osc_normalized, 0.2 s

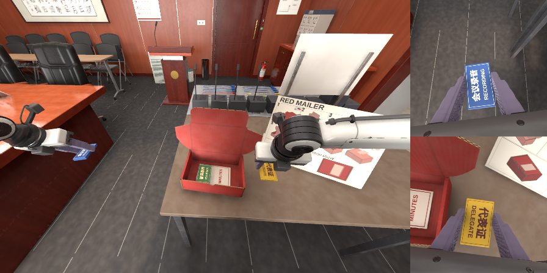R 465 -207 131, 37 -13 -92, -12 -99 9, 54. L 512 525 129, 51 0 -86, 16 -98 9, 49. Base. Head 3 42. Camera 154 5 547, 74 4 -67, 5 -100 0

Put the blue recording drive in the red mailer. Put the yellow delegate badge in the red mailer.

[0.000, 0.000, 0.000, 0.000, 0.000, 0.000, 0.32, -0.006, -0.298, -0.005, 0.019, -0.001, -0.036, 0.39, 0.000, 0.000, 0.000, 0.000, 0.000]
